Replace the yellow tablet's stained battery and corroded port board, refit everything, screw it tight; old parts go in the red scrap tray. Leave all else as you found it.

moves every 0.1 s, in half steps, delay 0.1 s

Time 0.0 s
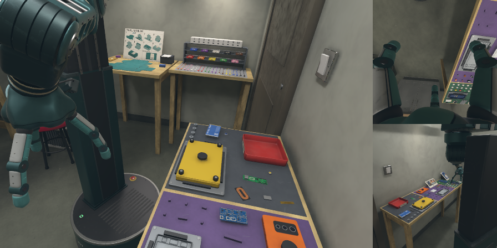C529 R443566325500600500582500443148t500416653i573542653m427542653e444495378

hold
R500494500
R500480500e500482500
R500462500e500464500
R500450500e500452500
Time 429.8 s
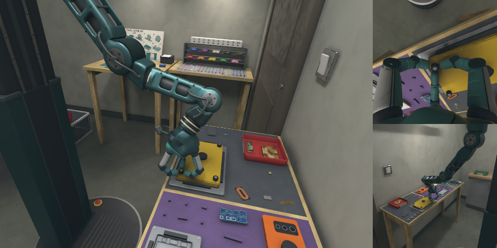C529 R502610370500600500580500560024t500480636i517510636m483510636e454534399

R498500500500390500500
R498500500500390500500
R498500500500390500500
R498500500500390498500
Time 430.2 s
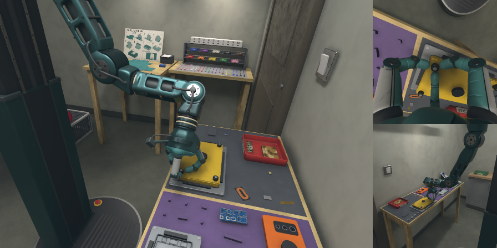C529 R502610370499600501513500599024t500480636i517510636m483510636e440542404

R498500500500390498500
R500500500500392498500
R500500498500396500500
R500500498498420498500
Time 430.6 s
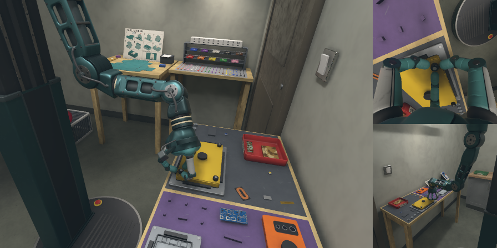C529 R502610370500600500439499579024t500480636i517510636m483510636e429545405

R502498498498458498500
R500500498
hold
hold
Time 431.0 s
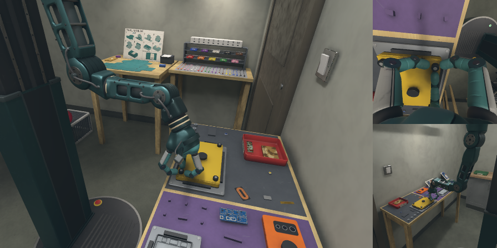C529 R502610370500600499420500559024t500480636i517510636m483510636e427546405

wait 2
R498502502
hold
R498502502
hold
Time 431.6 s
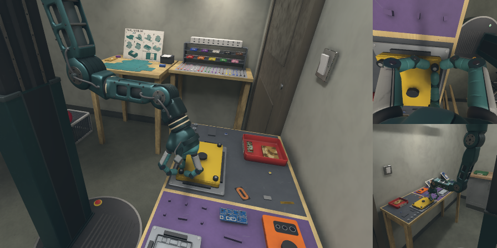C529 R502610370500600499420500560024t500480636i517510636m483510636e427546405

hold
Rt500503500i498499500m502499500
Rt500505500i496498500m504498500
Rt500505500m504498500
Rt500504500i496498500m504498500
Rt500499500i496498500m504498500
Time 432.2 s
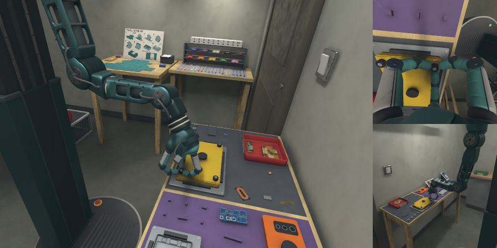C529 R502610370500600499420500560015t500484636i514508636m486508636e427546405

Ri496498500m504498500
Rt500501499i498499499m502499498
Rt500505497i495497495m506497495
Rt500508495i491495492m509495492
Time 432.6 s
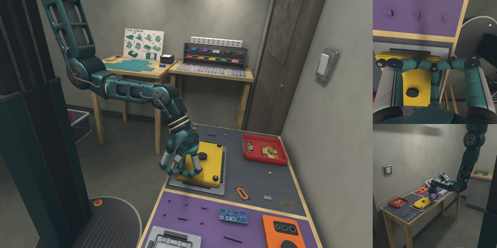C529 R502610370500600499420500560013t500484636i512507637m488507637e427546405

Rt500508496m509495493
R500498500502506500500
R500498500502538500500
R500500500500574500500t500506496
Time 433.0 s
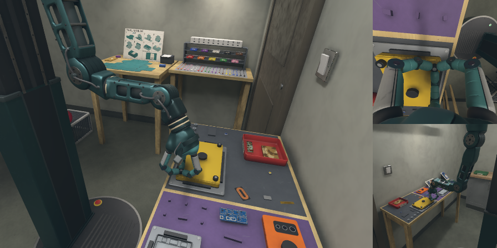C529 R502610370500600500422500563011t500485635i512507635m488507636e428545405

R500500500498598500500i492495494
R500500500498610500500
R500500500500616500500
R500500500500618500500
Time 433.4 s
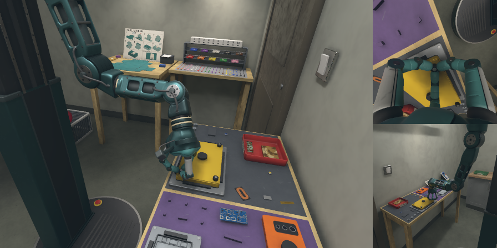C529 R502610370500600500482500598011t500486635i512507635m488507636e438543404

R500500500500616500500
R500500500500616500500
R498498500500616502500
R498498500500618502500
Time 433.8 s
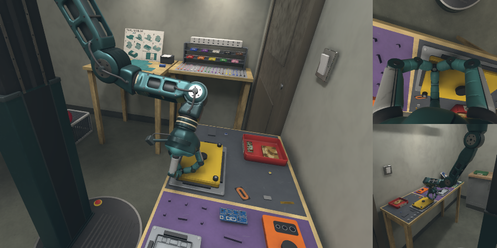C529 R502610370501600500561500579011t500486635i512507635m488507636e453535400

R498500500500618502500
R498500500500616500500
R498498500500616500500i492496495m510495494
R498498500500616500500
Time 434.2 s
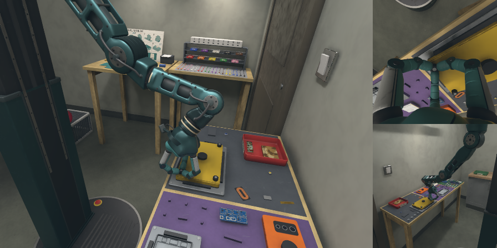C529 R502610370500600500600500507011t500486635i512507635m488507636e463526391

R498500500500616500500
R498500500500616500500i491497495m510495493
R498500500502616498500i491497495m510496493
R498500500502616498500i491497495m510496493
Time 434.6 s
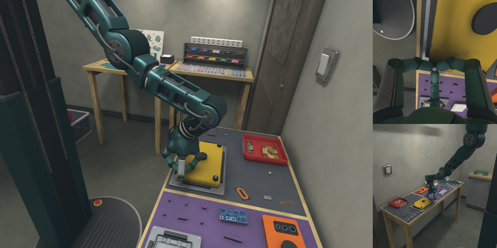C529 R502610370500600500572500431011t500486635i512507636m488507636e460526385

R498500500500616498500i491497494m510496493
R498500500500618500500i491497494m510496493
R498500502500618498500i491497494m510496493
R498500502500616498500i491497494m510496493
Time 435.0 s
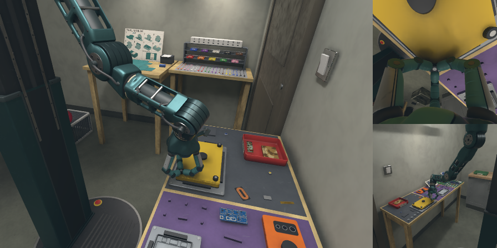C529 R502610370499600500486500401011t500486635i512507636m488507636e447535388

R498500502498616498500i491497494m510496493
R498500502498618498500i491497494m510496493
R498500502498618498500i491497494m510496493
R498500502498618498500i491497494m510496493
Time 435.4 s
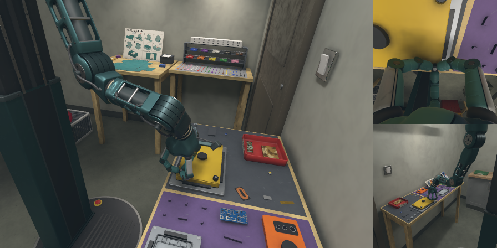C529 R502610370499600500424500435011t500486635i512507636m489507636e433543396

R498500500498614498500i491497494m510496493
R498500500498608498500t500507496i491497495m510497494
R500498500497588496500i491497495m510497494
R500498500495550497500i491497495m510497494
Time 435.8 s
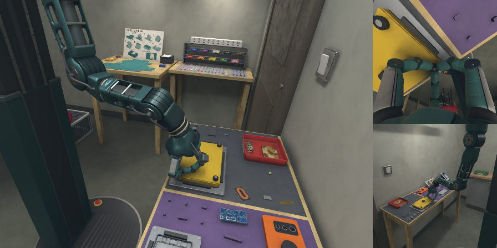C529 R502610370499600502400499509011t500486635i512507636m489507636e427545403

Ri490497494m510497493
Ri490497494m510497493
Ri490497494m510497493
R500498500498496500500t500504497i494498497m506498496
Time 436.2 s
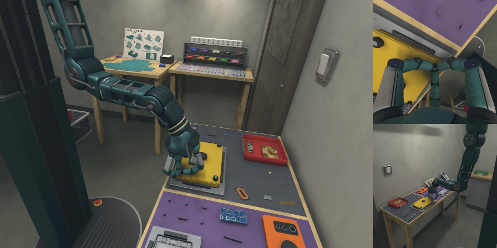C529 R502610370500600500403500522011t500486635i512507636m489507636e426546404

R500498500498492500500t500501500i499500500m501500500
R500498500500482500500t500499500i501500500m499500500
R500500500500464500500t500498500i501501500m499501500
R500500500500440500500t500498499i502501499m498501499
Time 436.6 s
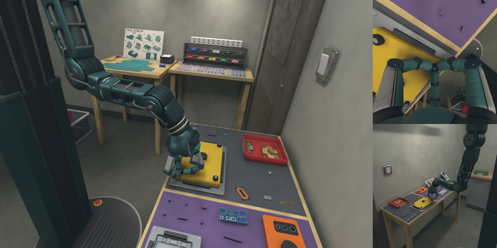C529 R502610370500600500400500508014t500484636i513508636m487507636e427545403

R500500500500414500500t500498500m498501500
R500500498500396500500t500496500i504503500m495503500
R502500498500390498500i505503500
R502500498500388498500i503502500
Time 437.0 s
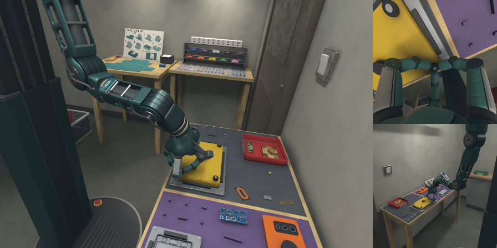C529 R502610370500600499418500443023t500480636i517510636m483510636e433543397

R502498498500388500500t500500501i501501501
R502498498500390502500t500500501
R502500500500390502500
R500500500502388500500
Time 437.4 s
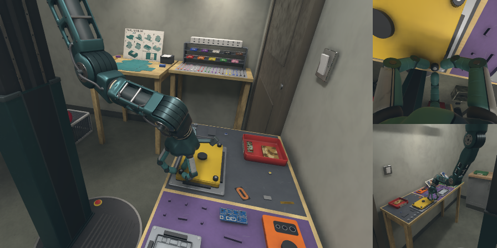C529 R502610370500600499473499404025t500479637i518511637m482510636e445536388

R500498500502388500500
R502498502500390502500
R502500502500390502500
R500500502500388500500
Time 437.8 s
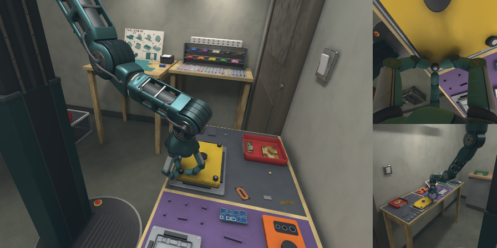C529 R502610370500600500550500414025t500479637i518511637m482510636e459527385

R500498502500388500500
R500498502500390500500
R500498502500390500500
R498502502500388500500
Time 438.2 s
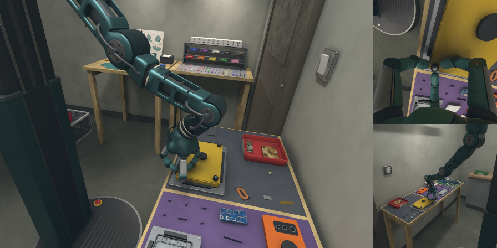C529 R502610370500600501597500476025t500479637i518511637m482510636e463525390

R500500500498388500500
R500500500498390500500
R498500500498390500500
R498500500500388500500
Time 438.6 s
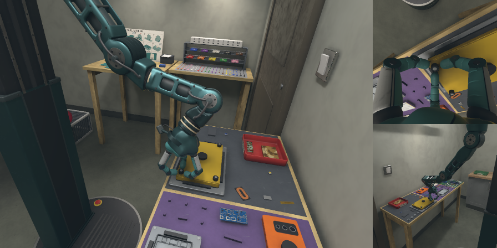C529 R502610370500600500585500553025t500479637i518511637m482510636e455533398

R498500500500388500500
R498500500500390500500
R498502502500390500500
R498502500500390500500
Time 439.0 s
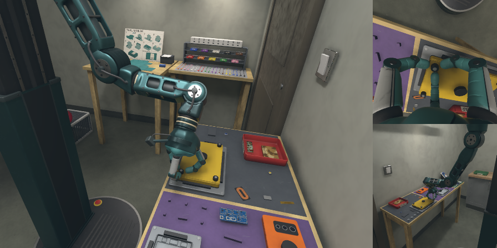C529 R502610370499600501511499599025t500479637i518511637m482510636e441541404

R498500500500390498500
R498500500500392498500
R500500500500396498500
R500500498500408498500
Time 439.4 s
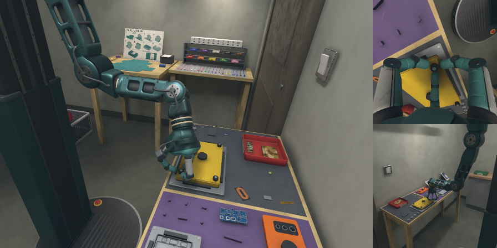C529 R502610370499600500438499579025t500479637i518511637m482510636e429545405

R501498496498442498500
R500500498
R500500500500496500500
hold
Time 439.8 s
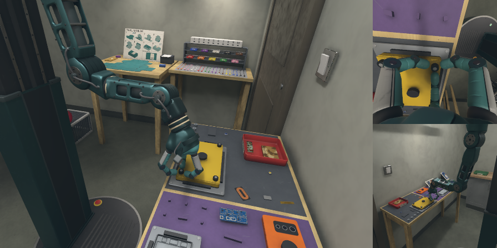C529 R502610370500600499420501560025t500479637i518511637m482510636e427546405

hold
Rt500503500i497498500m502499501
Rt500505500i495497500m504498501
Rt500505500m504498500
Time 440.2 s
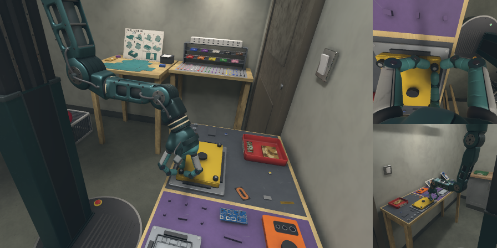C529 R502610370500600500420500560020t500482637i516509637m484509637e427546405

Rt500504500i495497500m505497500
Rt500504500i495497500m505497500
Rt500499500i495497500m505497500
Rt500501498i497498497m502499497
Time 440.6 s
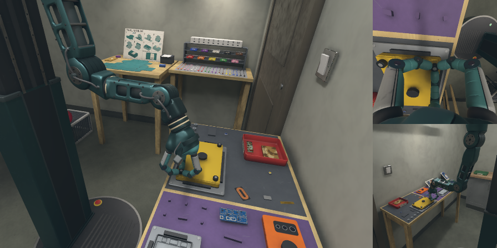C529 R502610370500600500420500560012t500485637i512507638m488507638e427546405

Rt500505496i494496494m506496494
Rt500508494i491494491m509495491
Rt500508495m510494493
R500498500500506500500m509494493
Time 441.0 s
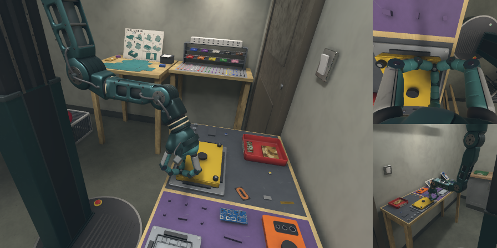C529 R502610370500600500420500560011t500486636i511507636m488507636e427546405

R500498500500540500500
R500500500500578500500
R500500502500602500500
R500500500500612500500
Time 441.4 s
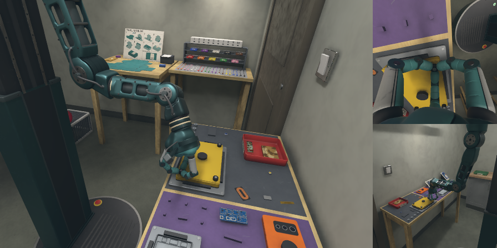C529 R502610370500600500456500590011t500486636i511507636m488507636e431545405

R500500500500616500500
R500498500498616500500
R500498500500616502500
R500500500500616502500
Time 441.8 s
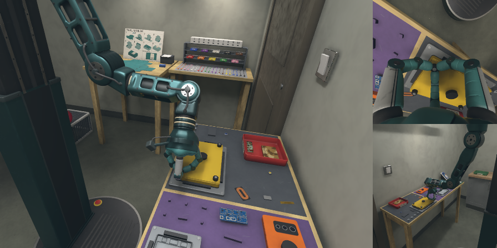C529 R502610370500600500536500593011t500486636i511507636m488507636e446539403

R500498500500616500500
R500498500500616500500
R498498498500616500500
R498498498500616502500
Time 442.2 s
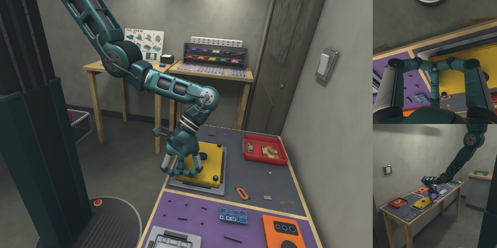C529 R502610370501600500594499535011t500486636i511507636m488507636e459530396

R498498498500616502500
R498498500500618500500
R498498500500618498500
R498498500502616498500
